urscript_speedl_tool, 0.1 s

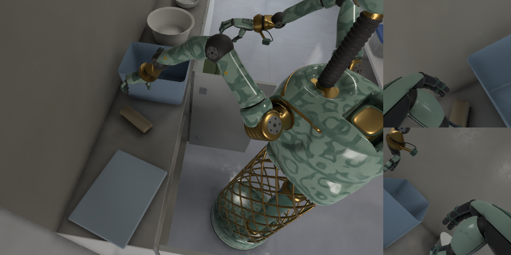R 169 606 847, -51 85 12, -83 -53 20, 40, tips 13 13 104, 18 66 105, 3 66 105. L -167 686 631, 0 97 24, 99 -3 11, 68, tips 12 1 105, 18 -79 105, 4 -79 105. Camera 1198, 4 83 56, 100 -5 0

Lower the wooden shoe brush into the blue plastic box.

speedl(in_tool([0.000, 0.000, 0.000, 0.00, 0.00, 0.00]), a=5) # right
rq_move(128) # right
set_thumb([0.000, 0.000, 0.000]) # right
set_index([0.000, 0.000, 0.000]) # right
set_middle([0.000, 0.000, 0.000]) # right
speedl(in_tool([-0.068, -0.044, -0.001, 0.11, 0.25, -1.28]), a=5) # left
rq_move(39) # left
set_thumb([0.000, 0.000, 0.000]) # left
set_index([0.000, 0.000, 0.000]) # left
set_middle([0.000, 0.000, 0.000]) # left
